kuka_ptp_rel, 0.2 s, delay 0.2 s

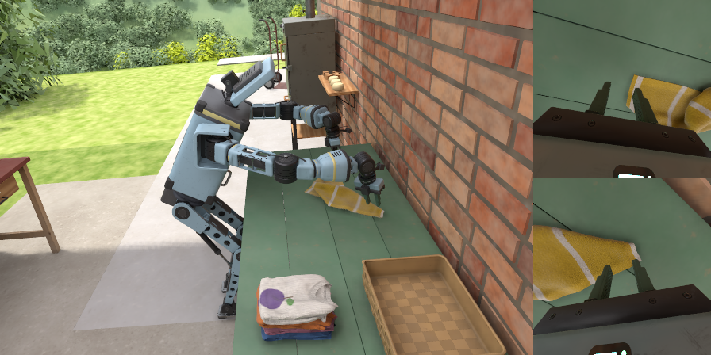R joints 111 36 -81 47 -92 73 -41, 710 -374 844, 23 14 -96, 75 -65 9, 36. L joints 114 11 -84 66 79 -90 -124, 619 56 866, 7 1 -100, 2 -100 -1, 40. Torso joints 367. Base. Camera 332 -1804 1717, -4 89 -45, 100 0 -9

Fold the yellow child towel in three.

R: PTP_REL {A1 0.24, A2 0.75, A3 -0.27, A4 2.25, A5 -0.36, A6 0.42, A7 1.64}
L: PTP_REL {A1 0.01, A2 -0.13, A3 0.00, A4 -0.06, A5 -0.02, A6 -0.01, A7 0.07}
